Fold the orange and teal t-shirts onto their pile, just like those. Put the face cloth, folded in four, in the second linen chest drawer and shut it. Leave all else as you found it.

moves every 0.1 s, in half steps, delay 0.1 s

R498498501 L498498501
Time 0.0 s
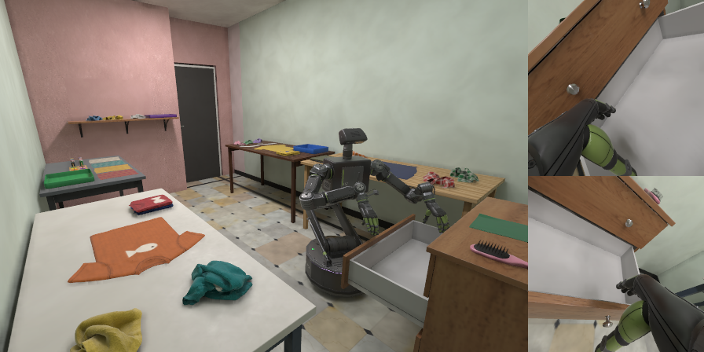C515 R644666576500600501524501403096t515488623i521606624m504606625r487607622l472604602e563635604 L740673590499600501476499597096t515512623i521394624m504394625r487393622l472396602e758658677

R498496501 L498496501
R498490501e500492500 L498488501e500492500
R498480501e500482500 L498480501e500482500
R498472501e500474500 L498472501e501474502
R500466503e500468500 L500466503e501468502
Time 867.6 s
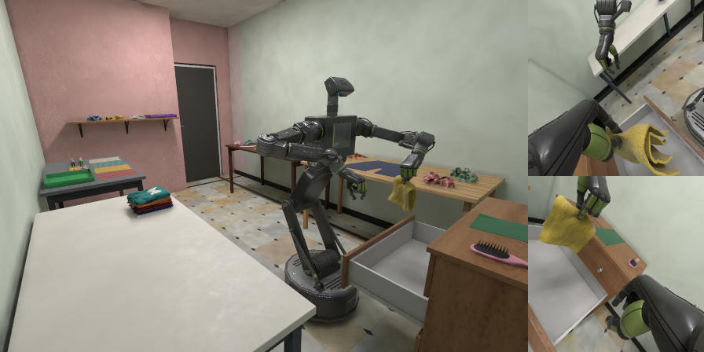C515 R607603528515598491585483451008t515530624i516564625m506543574r490541566l479539559e503544545 L671593551500600500582500557000t510464623i517449625m507455562r490457556l478458551e716555632

hold
hold
hold
hold
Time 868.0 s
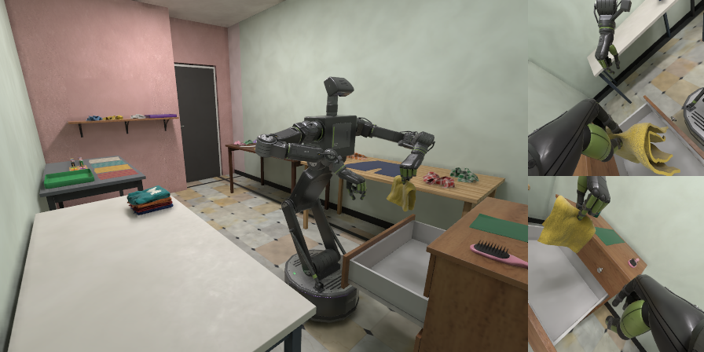C515 R607602528515598491585482451008t515530624i516564625m506543574r490541566l479539559e503544545 L671593551500600500582500557000t510464623i517449625m507455562r490457556l478458551e716554632

hold
hold
hold
hold
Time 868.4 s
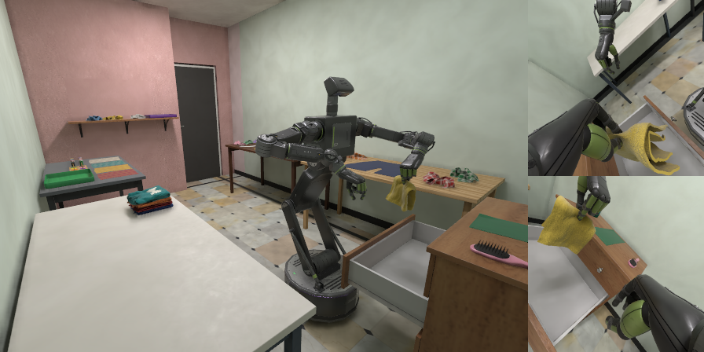C515 R607603528515598491585482451008t515530624i516564625m506543574r490541566l479539559e503544545 L670593551500600500582500557000t510464623i517449625m507455562r490457556l478458551e716554632

hold
hold
hold
hold
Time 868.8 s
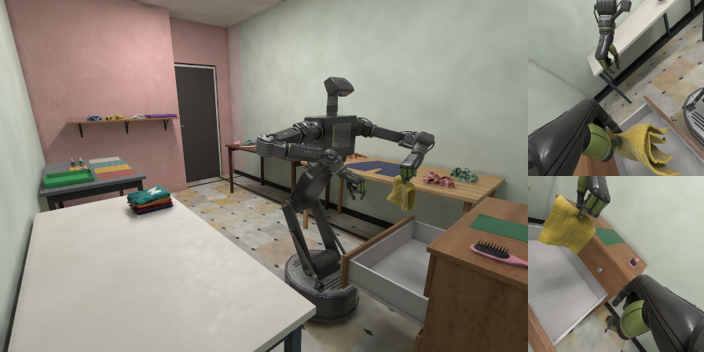C515 R607603528515598491585482451008t515530624i516564625m506543574r490541566l479539559e503544545 L670593551500600500582500557000t510464623i517449625m507455562r490457556l478458551e716554632

hold
hold
hold
hold
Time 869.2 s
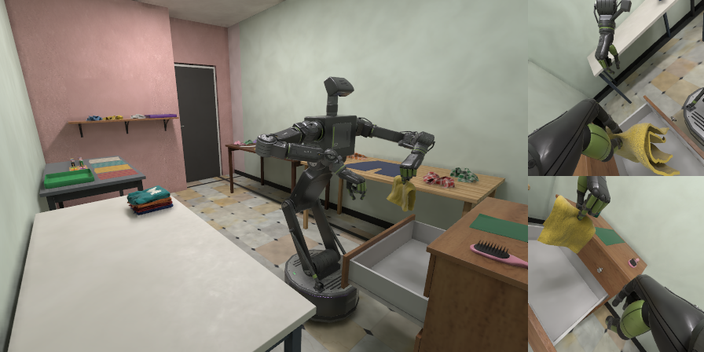C515 R607603528515598491585482451008t515530624i516564625m506543574r490541566l479539559e503544545 L670593551500600500582500557000t510464623i517449625m507455562r490457556l478458551e716554632

hold
hold
hold
hold
hold
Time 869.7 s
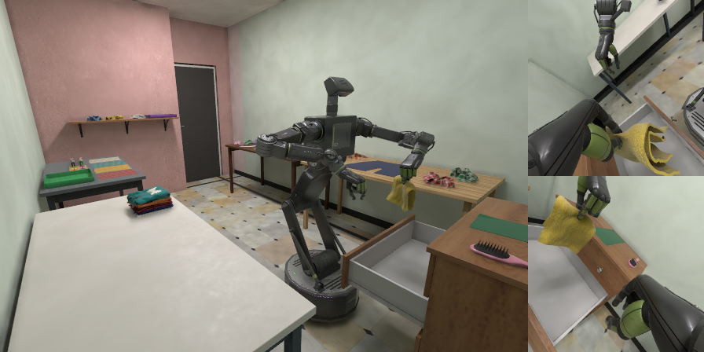C515 R607603528515598491585482451008t515530624i516564625m506543574r490541566l479539559e503544545 L670593551500600500582500557000t510464623i517449625m507455562r490457556l478458551e716554632

hold
hold
hold
hold
hold
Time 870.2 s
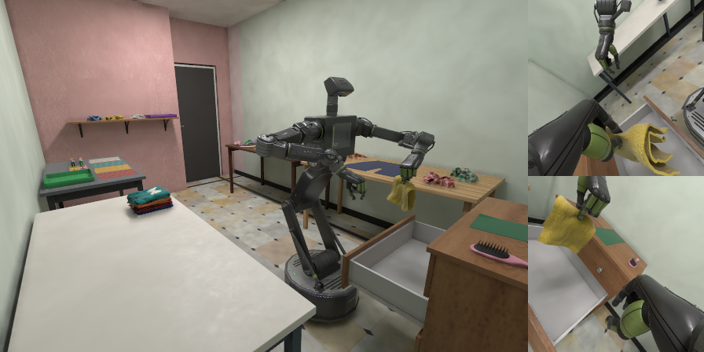C515 R607603528515598491585482451008t515530624i516564625m506543574r490541566l479539559e503544545 L670593551500600500582500557000t510464623i517449625m507455562r490457556l478458551e716554632

R502496503 L501498502
R503488500500498500500 L502500496496500505500
R502476496501496502500 L502500489491498511500
R501468494501494504500 L504502482489498515500
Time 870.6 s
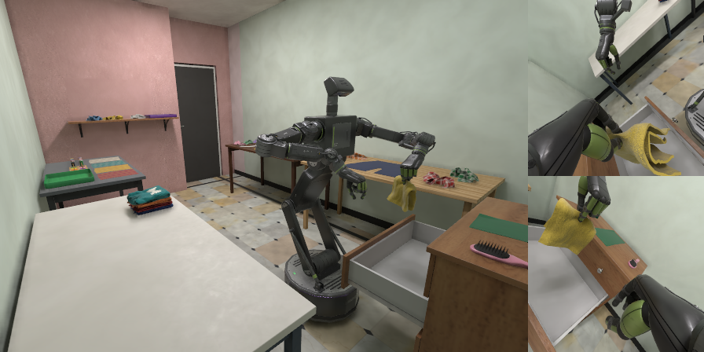C515 R607601527515598492586483452008t515530624i516564625m506543574r490541566l479539559e503544545 L670593550498600498582503557000t510464623i517449625m507455562r490457556l478458551e716555632

R504466495501492504500 L505504479487498517500
R502464493501492502500 L502504476486498518500
R501460492501492502500 L502504476486496518500
R503458490501492504500 L503504473485496521500
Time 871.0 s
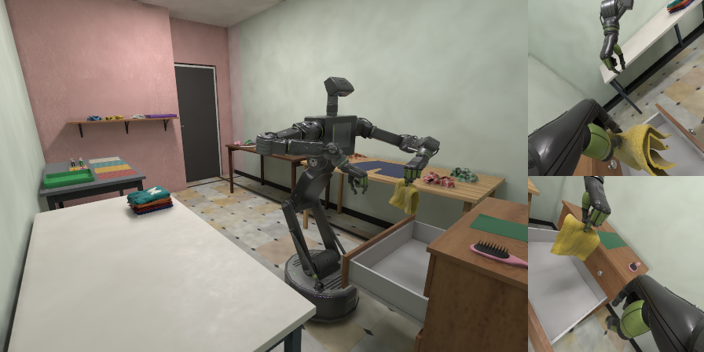C515 R607594525513599493589485456008t515530624i516564625m506543574r490541566l479539559e503542545 L671594544485598489580519557000t510464623i517449626m507455562r490457556l478458551e714560633

R504458492501492504500 L504504472484498522500
R504458492502490503500 L504506472484498522500
R503460490502492503500 L504504475484496519500
R504462492502492503500 L503504478486498518500
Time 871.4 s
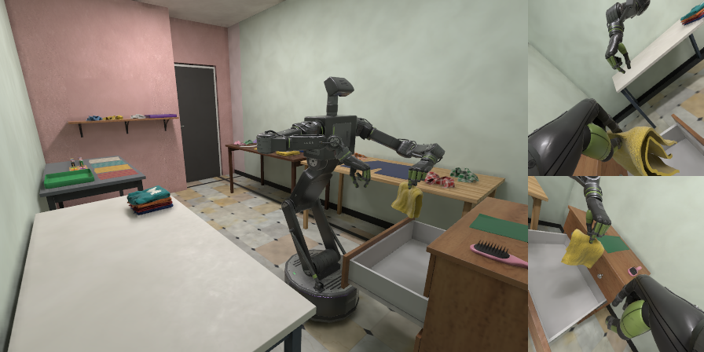C515 R608587523511599495592488462008t515530624i516564625m506543574r490541566l479539559e504541544 L671595538472594479575535556000t510463623i517449626m507455562r490457556l478458551e711567633

R504464495501492504500 L502504479486498518500
R502468496500494503500 L503504480489498515500
R502474496501496502500 L501502484491498511500
R500484497 L500500493493498508500i508539475
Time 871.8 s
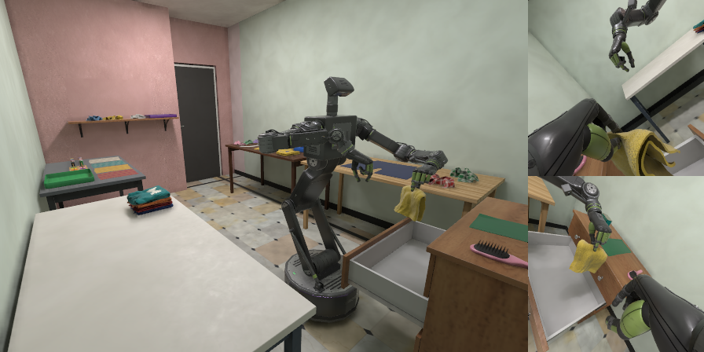C515 R608579521509600497594491467008t515530624i516564625m506543574r490541566l479539559e506540542 L671596531460586469568550553000t510463623i517449626m507455562r490457556l478458551e708573631

hold
Lt510465482
R501498504
hold
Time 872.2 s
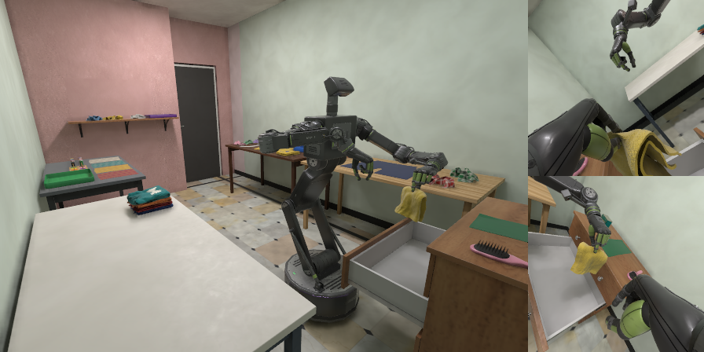C515 R608578520509600497594491467008t515530624i516564625m506543574r490541566l479539559e506540542 L671596530459585467566553553000t510463623i517449626m507455562r490457556l478458551e706574631

hold
R502498503
R504498505
hold
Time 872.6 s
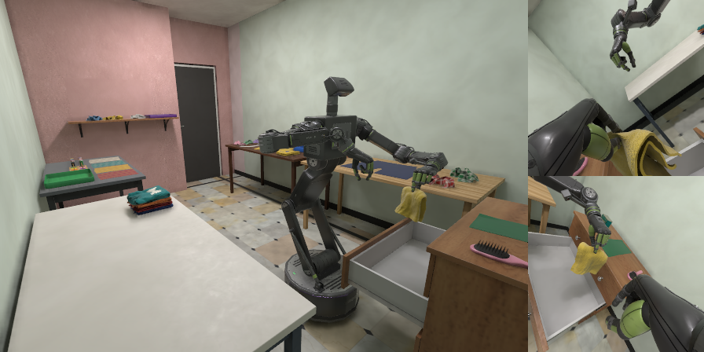C515 R609578520509600497594491467008t515530624i516564625m506543574r490541566l479539559e507540542 L671597530459585467566553553000t510463623i517449626m507455562r490457556l478458551e706574631

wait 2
R500498503
hold
R500500503 L501500502
R500506503e502506499 L501506502e502502496
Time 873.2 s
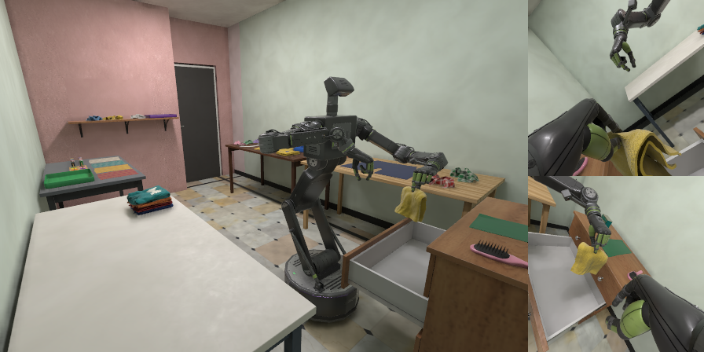C515 R609578521509600497594491467008t515530624i516564625m506543574r490541566l479539559e507540541 L671596530459585467566553553000t510463623i517449626m507455562r490457556l478458551e706574631

R501514504e503516498 L500514503e502512496
R501522504e503528498 L501522504e500524497
R501532504e503534498 L501530504e498534497
R500540503e502538499 L500540503e498540497
